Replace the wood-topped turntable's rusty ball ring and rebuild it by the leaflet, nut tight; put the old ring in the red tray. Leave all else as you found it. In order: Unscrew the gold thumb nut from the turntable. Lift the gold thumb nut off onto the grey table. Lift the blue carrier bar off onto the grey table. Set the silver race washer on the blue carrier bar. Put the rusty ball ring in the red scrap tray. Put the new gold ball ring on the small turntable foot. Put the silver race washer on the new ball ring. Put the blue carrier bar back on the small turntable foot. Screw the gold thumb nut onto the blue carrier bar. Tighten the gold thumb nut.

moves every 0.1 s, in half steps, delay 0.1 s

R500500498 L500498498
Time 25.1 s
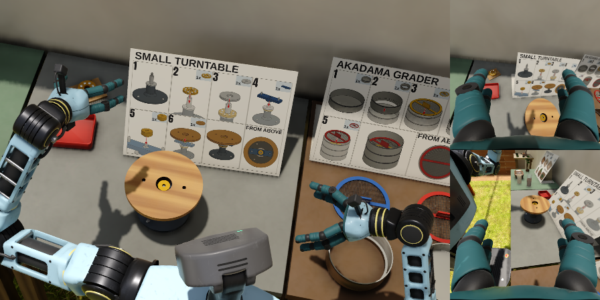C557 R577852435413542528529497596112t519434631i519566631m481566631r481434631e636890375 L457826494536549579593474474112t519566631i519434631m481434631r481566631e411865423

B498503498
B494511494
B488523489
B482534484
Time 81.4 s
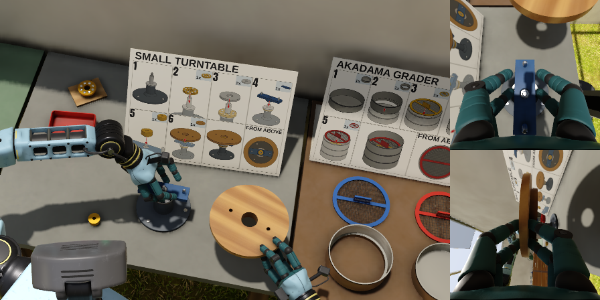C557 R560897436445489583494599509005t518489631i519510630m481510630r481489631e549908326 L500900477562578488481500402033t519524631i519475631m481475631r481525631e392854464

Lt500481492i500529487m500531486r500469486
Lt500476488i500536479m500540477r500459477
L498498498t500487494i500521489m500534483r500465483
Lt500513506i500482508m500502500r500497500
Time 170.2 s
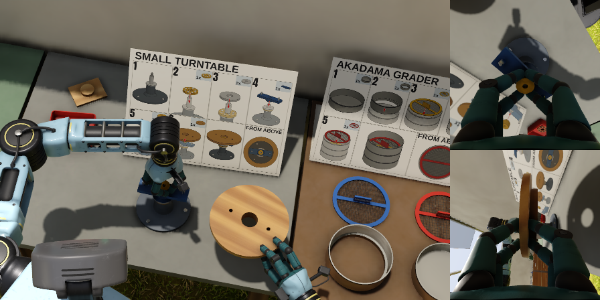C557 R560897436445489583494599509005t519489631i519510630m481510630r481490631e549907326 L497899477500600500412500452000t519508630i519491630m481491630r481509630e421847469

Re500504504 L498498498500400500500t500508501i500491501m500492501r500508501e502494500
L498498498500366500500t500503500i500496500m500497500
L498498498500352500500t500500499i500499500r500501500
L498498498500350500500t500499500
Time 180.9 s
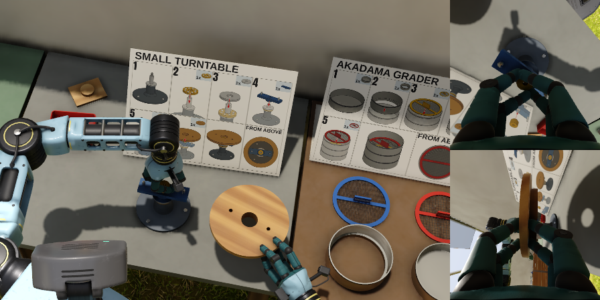C557 R560897436445489583494599509005t519489631i519510630m481510630r481490631e550908326 L497897477500600500410500457000t520497626i519489633m481503625r481511633e421846469

Lt499528505i500484500m500471506r500515500
Lt499526505i500486500m500470507
Lt499509501i500493500m500480504r500507500
Lt500501500m500495501r500502499
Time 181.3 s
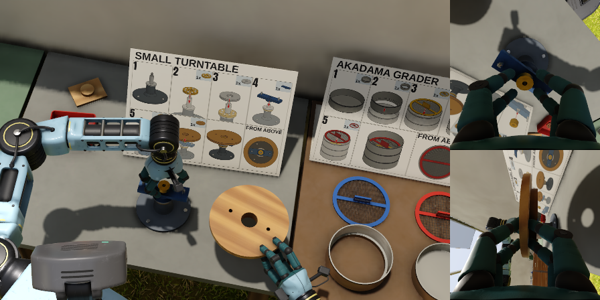C557 R560897436445489583494599509005t519489631i519510630m481510630r481490631e550908326 L497897477500600500410500457031t519524630i519477632m481479629r481523632e421846469

Lt500498500i500500499m500502500
Lt500498500
Lt500498501i500501500r500499500
Li500501500m500502500r500499500
hold
Lt500499500i500501500
Lm500501501
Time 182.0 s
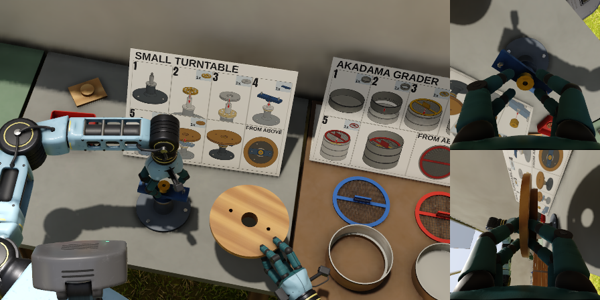C557 R560897436445489583494599509005t519489631i519510630m481510630r481490631e550908326 L497897477500600500410500457031t519524631i519476631m481476631r481524632e421846469

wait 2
L498504498500456500500t500498500i500502500m500502500r500498500
L498508498500410500500t500496499i500507498m500506498r500492498
L496508498500372500500t500496500i500504500m500504500r500496500
L496506498500356500500t500496499i500507498m500507498r500493498
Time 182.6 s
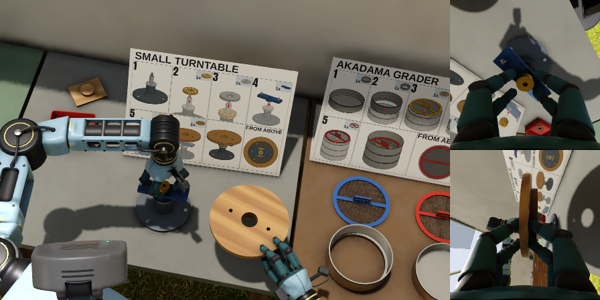C557 R560897436445489583494599509005t519489631i519510630m481510630r481490631e550908326 L497898477500600500425500434025t519521631i519480631m481480631r481520631e421846469

L496502498500352500500t500499500i500500501m500501500r500500501
L498500498500358498500r500501500
L498504498500396498500i500498501m500498501
L498510498500438498500r500501500
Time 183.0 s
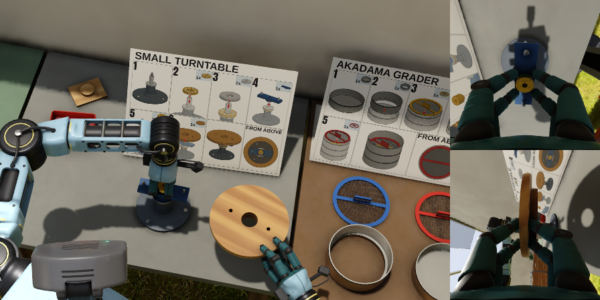C557 R560897436445489583494599509005t519489631i519510630m481510630r481490631e550908326 L497898477500600500484500401021t519519630i519482631m481482630r481518631e421847469

L498510498
hold
L498504498500498500500
hold
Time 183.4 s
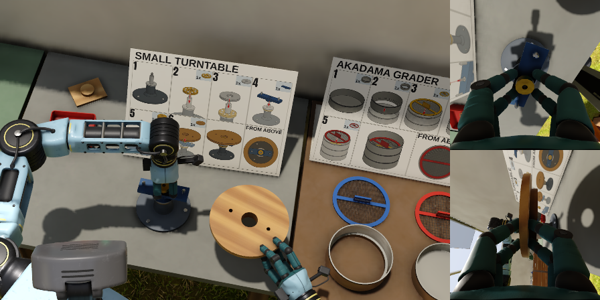C557 R560897436445489583494599509005t519489631i519510630m481510630r481490631e550908326 L497899477500600500511500401022t519519631i519481631m481481631r481519631e421847469

hold
Lt500496501i500505500m500504501r500496501
hold
Lt500496500i500505500m500505500r500495500
Lt500494500i500505500m500506500r500494500
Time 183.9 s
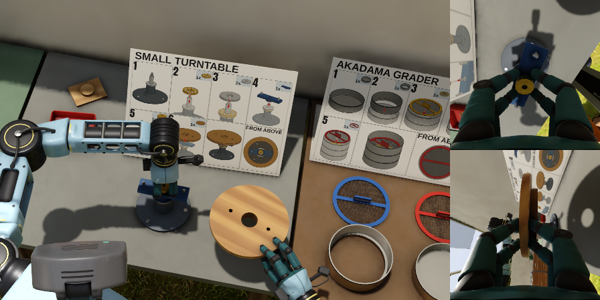C557 R560897436445489583494599509005t519489631i519510630m481510630r481490631e550908326 L497899477500600501511500401016t519517631i519484631m481482631r481517632e421847469

Li500505500m500506500r500494500
Lt500495500i500505500m500506500r500494500
Lt500495500i500506500m500506500r500499499
Lt500494500i500501500m500506500
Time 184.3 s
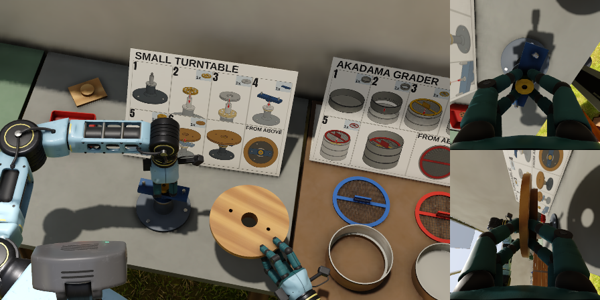C557 R560897436445489583494599509005t519489631i519510630m481510630r481490631e550908326 L497899477500600501511501401005t519510631i519489632m481487632r481513633e421847469

Lt500494500m500506500
Li500499499m500507499
Lt500496498i500506498m500506498r500495499
Lt500491495i500515494m500514493r500487495
Lt500487493i500521490m500521489r500481491
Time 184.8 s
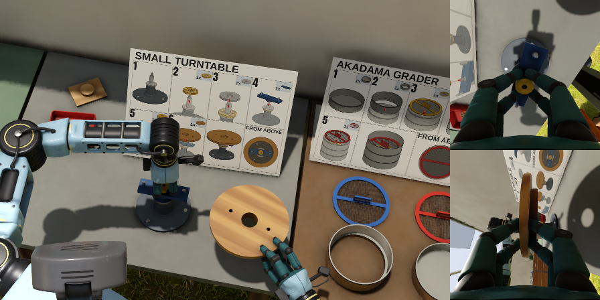C557 R560897436445489583494599509005t519489631i519510630m481510630r481490631e550908326 L497899477500600501511501401002t519507632i519489631m481489632r481512631e421847469

Lt499486492i500521488m500522488r500480489
L496504498500512500500t499487493i500520489r500481490
L496502498500532500500m500519490
L496502496500552500500
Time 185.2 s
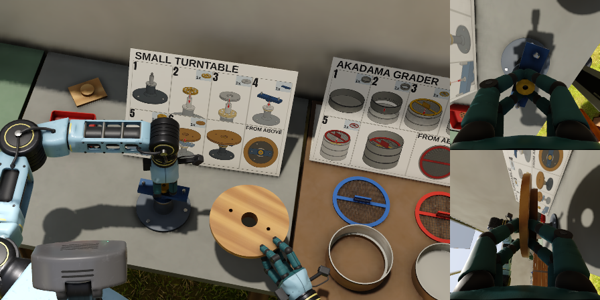C557 R560897436445489583494599509005t519489631i519510630m481510630r481490631e550908326 L497899477500600501510500401000t520504630i519493630m481493630r481508630e421847469

L498502496500564500500
L498502496500570500500
L498502496500572502500r500484491
L498502494500574502500
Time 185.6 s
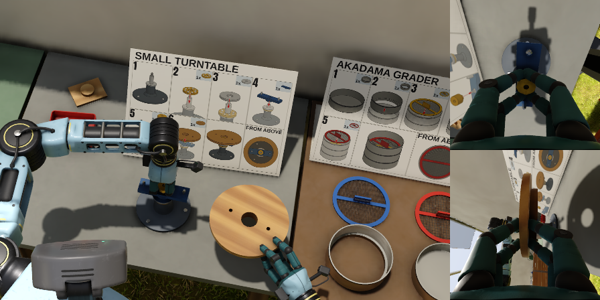C557 R560897437445489583494599509005t519489631i519510630m481510630r481490631e550908326 L497900478501600501481501402000t521503629i519492630m481498629r481506629e420848469

L498502494500574502500
L498502496498574502500t498494497r500482491
L498502496498574502500
L498502494500568502500i500522489e502498500
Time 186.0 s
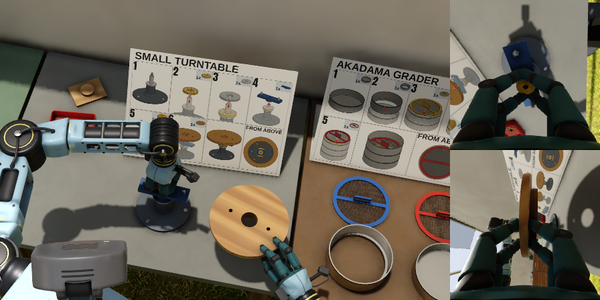C557 R560897436445489583494599509005t519489631i519510630m481510630r481490631e549908326 L497899478501600501446501416000t521498627i519491630m481501628r481509630e421848469

L496502494500554500500
L494504494500540500500
L494504494500532500500t497495497i500524488
L494504494500530502500
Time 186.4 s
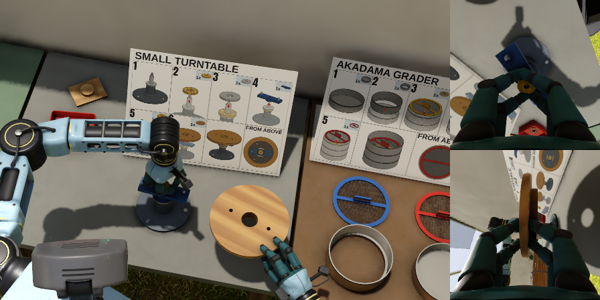C557 R560897436445489583494599509005t519489631i519510630m481510630r481490631e549908326 L497899478501600501424501435000t522497627i519489632m481502626r481509631e421847469

L498498498500500500500r500480489
Lm500509495
hold
hold
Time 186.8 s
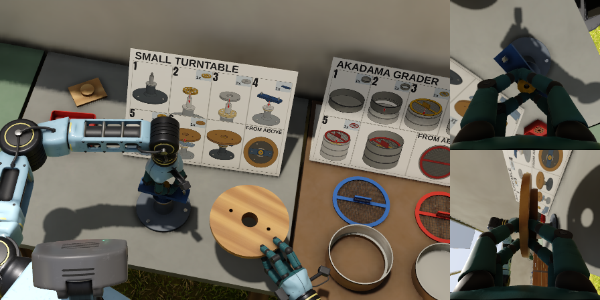C557 R560897436445489583494599509005t519489631i519510630m481510630r481490631e549908326 L497899478501600500421501438000t522496626i519489632m481503626r481511631e421847469

Ri500458467m500458466 Lr500478489
hold
Lt497498499i500521490m500505497r500483491
Lt497509502i500507495m500492501r500495496
Lt497522504i500492498m500478504r500509499
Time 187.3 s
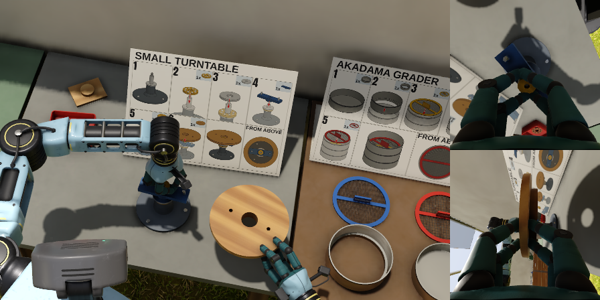C557 R560897436445489583494599509005t519489631i519510630m481510630r481490631e549908326 L497899478501600500423501437000t522497627i519489632m481503626r481510631e421847469

Lt498526505i500488499m500474505r500513500
L494498496t497530506m500470506r500514501
Lt497523503m500482503r500511501
Lt499506500m500494500r500504500
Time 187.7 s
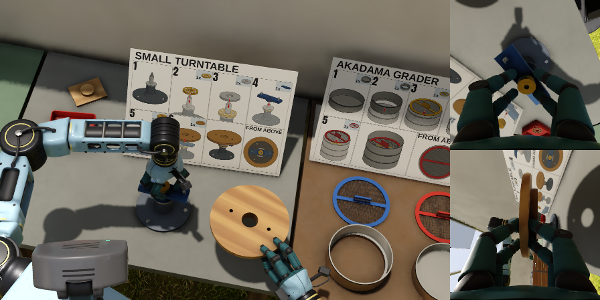C557 R560897436445489583494599509005t519489631i519510630m481510630r481490631e549908326 L498899477501600501422501437025t520521631i519479631m481481631r481521631e421847469

Lt500497500m500501500r500499500
Lr500498500
Lm500502500
Lr500499500
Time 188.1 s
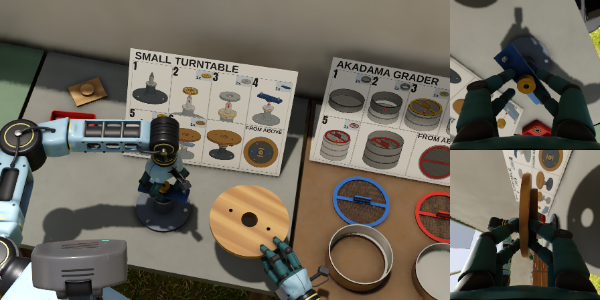C557 R560897436445489583494599509005t519489631i519510630m481510630r481490631e549908326 L497899478501600501422501438031t519524631i519477631m481476631r481524631e421847469

Lt500499500
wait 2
L496472498498478498500t500507500i500493500m500494500r500507500
L494446496496454496500t500519500i500481500m500482500r500519500
L494426496493422489500t500529500i500470500m500471500r500529500
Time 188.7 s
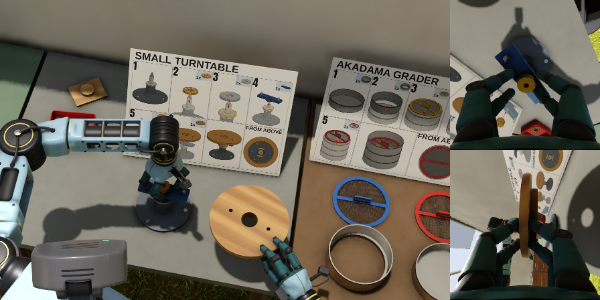C557 R560897436445489583494599509005t519489631i519510630m481510630r481490631e549908326 L497898478501600500423501436033t519525631i519475631m481475631r481525631e420847469

L494424496489400481500t500534500i500464500m500464500r500536500
L492428495488390469500t500524499m500473499
L490436495491392459500
L489446493496404456500
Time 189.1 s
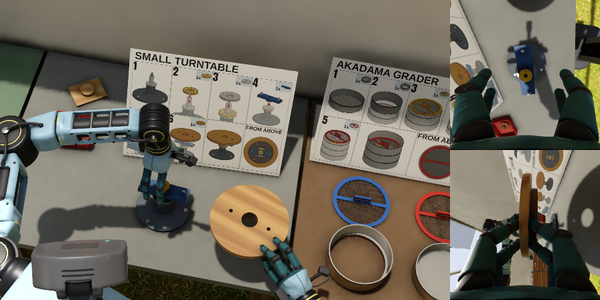C557 R560897436445489583494599509005t519489631i519510630m481510630r481490631e549908326 L497886477513599499469503405111t519564632i519437632m481437632r481563632e416844469

L487454493500414454500
L489460491502424452500
L489466491504430452500
L489468491506434452500
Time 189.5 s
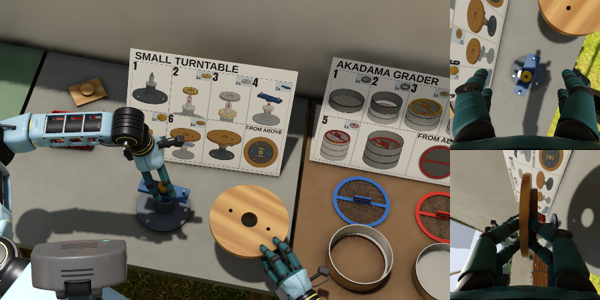C557 R560897436445489583494599509005t519489631i519510630m481510630r481490631e549908326 L496878477535593512517506402112t519566631i519434631m481434631r481566631e403844468

L489472491508440454500e441502483
Re500500502 L491476491507448460500e457498487
L493480491507460468500
L497488492504474478500
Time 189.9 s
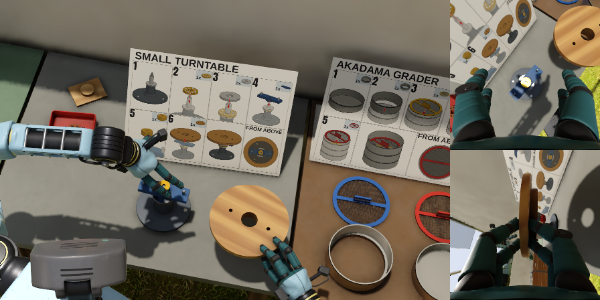C557 R560897436445489583494599509005t519489631i519510630m481510630r481490631e549907326 L495874476549583528546503411112t519566631i519434631m481434631r481566631e393844465

L498492496503486488500
hold
L498498498
hold
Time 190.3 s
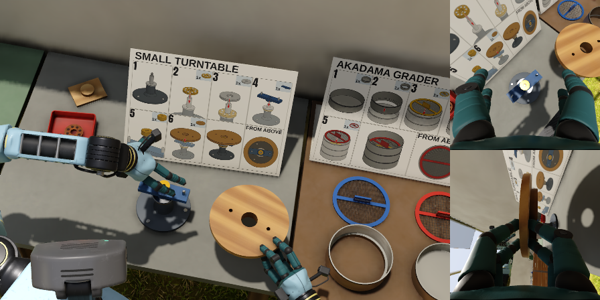C557 R560897436445489583494599509005t519489631i519510630m481510630r481490631e550907326 L495873476552577535556500417112t519566631i519434631m481434631r481566631e391845464

hold
R477484510502496500500
R454472524502494500500
R425460540502490500500
R404456553502486500500
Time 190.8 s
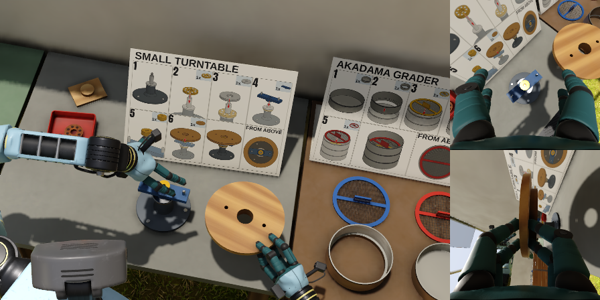C557 R556895439443490582494599508005t519489631i519510630m481510630r481490631e550907327 L495873476552577536556500417112t519566631i519434631m481434631r481566631e391844464

R389460559504484502500
R382468565504482502500
R380480567502482500500
R378490567502482500500
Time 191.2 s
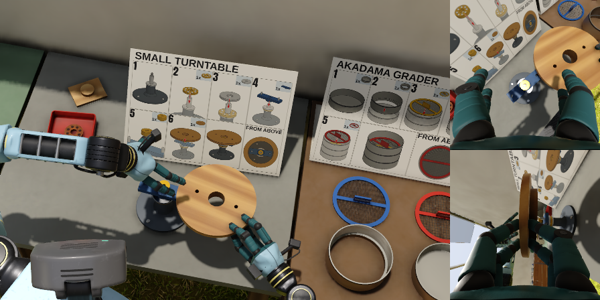C557 R539889448437489577493599509005t519489631i519510630m481510630r481490631e550909333 L495873476552577536556500417112t519566631i519434631m481434631r481566631e391844464

R376496566502482500500
R381498565502484500500
R397508554502486500500
R423516540502490500500
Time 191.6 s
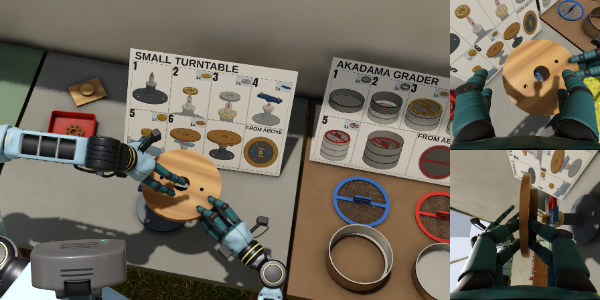C557 R520889459430489570492599508005t519489631i519510630m481510630r481490630e547910345 L495873476552577536556500417112t519566631i519434631m481434631r481566631e391844464

R454516522
R477510508
hold
hold
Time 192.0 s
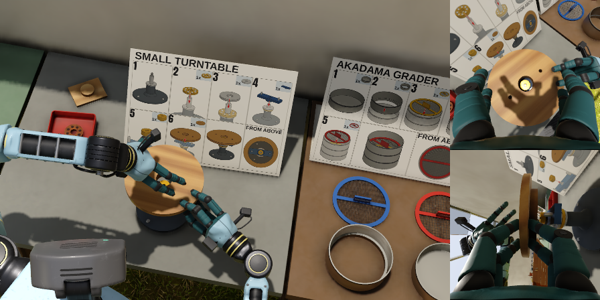C557 R513891463427489568492599508005t519489631i519510630m481510630r481490630e544911350 L495873476552577535556500417112t519566631i519434631m481434631r481566631e391844464

R498498498500500502500
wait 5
R500496496
R502496496
hold
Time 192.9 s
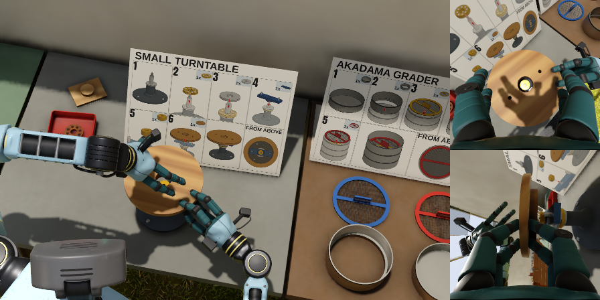C557 R512891463427489568492599507005t519489631i519510630m481510630r481490630e544911350 L495873476552577535556500417112t519566631i519434631m481434631r481566631e391844464

hold
hold
hold
R500508498
R500518498
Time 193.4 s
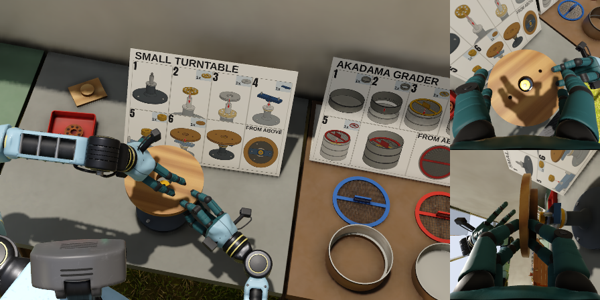C557 R513891463427489568492599507005t519489631i519510630m481510630r481490630e544911350 L495873476552577535556500417112t519566631i519434631m481434631r481566631e391844464

R500526498
R500524498
R500516498
hold
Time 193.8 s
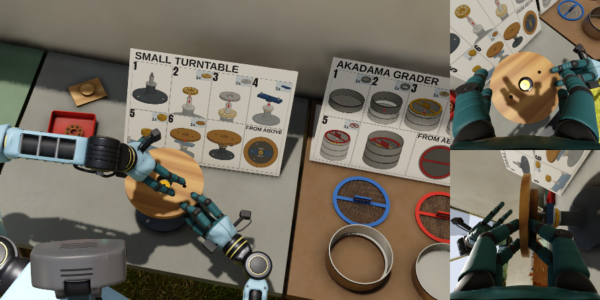C557 R513894463427489568492599507005t519489631i519510630m481510630r481490630e543911350 L495873476552577535556500417112t519566631i519434631m481434631r481566631e391844464

hold
hold
hold
R498506498
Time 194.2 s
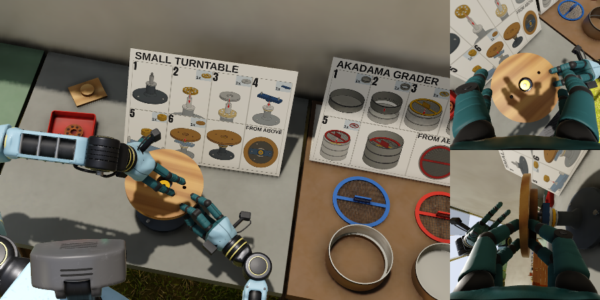C557 R513896463427489568492599507005t519489631i519510630m481510630r481490630e543911350 L495873476552577535556500417112t519566631i519434631m481434631r481566631e391844464

R498510498
R500512498498502498500
R500506498494502494500
R500502496491502489500
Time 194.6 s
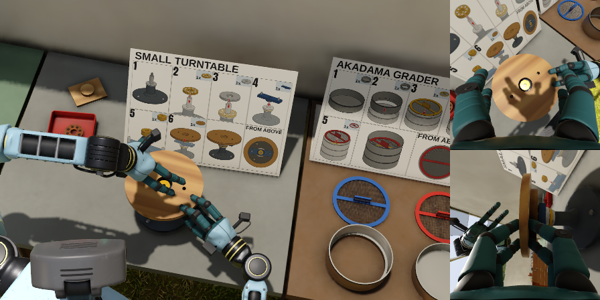C557 R513898463427490568493600507005t519489631i519510630m481510630r481490630e542912350 L495873476552577535556500417112t519566631i519434631m481434631r481566631e391844464

R500500496487500487500t499524487i501466477m501465477r500540464
R500500496489500489500t500509496i500487494m500487494r500517491
Rt500499500i500501500m500501500r500499500
Rt500497500i500503500m500503500r500497500
